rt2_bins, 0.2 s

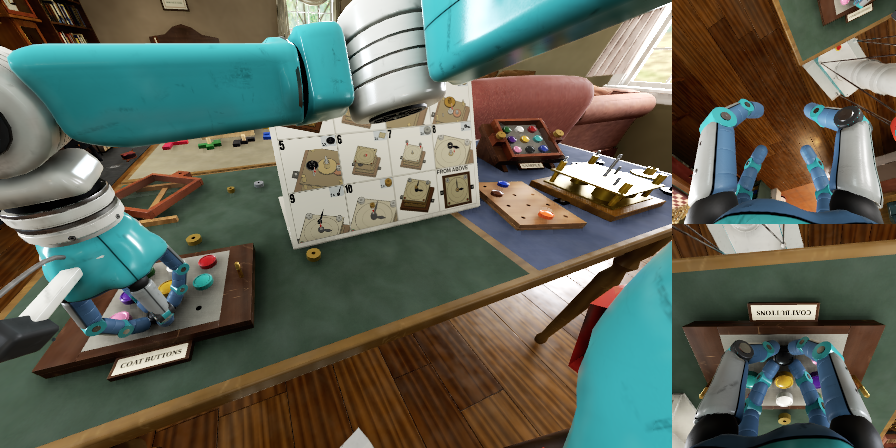R 391 27 32, 0 0 -100, 92 39 0, 19, tips 0 -16 123, 15 0 123, 0 16 123, -17 0 123. L 375 333 335, 0 0 -100, 0 -100 0, 61, tips 0 37 123, 37 0 123, 0 -37 123, -37 0 123. Base. Head -37 37. Camera 146 -52 270, 64 -48 -60, -60 -80 0

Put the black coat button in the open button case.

0 128 128 128 128 128 128 209 128 124 129 133 128 129 128 133 129 123 128 129 128 128 128 128 128 128 129 128 128 128 128 128 128 128 128 128 128 128 128 128 128 128 128 128
